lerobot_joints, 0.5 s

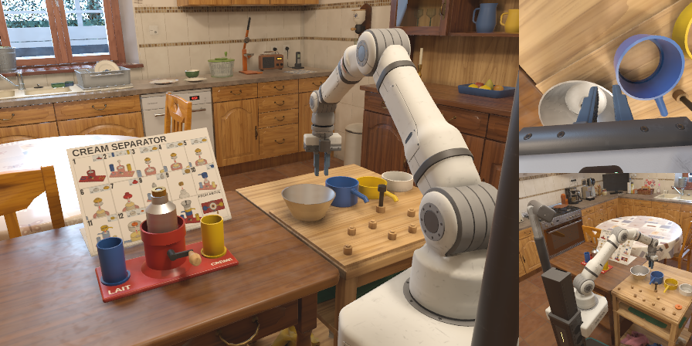R joints 24 45 77 1 59 9, 645 -263 124, -1 2 -100, -55 -83 -1, 19. Torso joints 486. Base. Camera -256 676 582, 75 -57 -33, -61 -79 -3
{"j1.pos": 24.4, "j2.pos": 45.2, "j3.pos": 76.7, "j4.pos": 0.7, "j5.pos": 58.9, "j6.pos": 9.0, "grip.pos": 18, "t1.pos": 486.1, "forward.pos": 0.0, "left.pos": 0.0, "turn_left.pos": 0.0}

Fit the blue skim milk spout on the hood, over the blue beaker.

{"j1.pos": 26.0, "j2.pos": 47.5, "j3.pos": 75.1, "j4.pos": 0.4, "j5.pos": 57.9, "j6.pos": 5.0, "grip.pos": 18, "t1.pos": 486.1, "forward.pos": 0.0, "left.pos": 0.0, "turn_left.pos": 0.0}
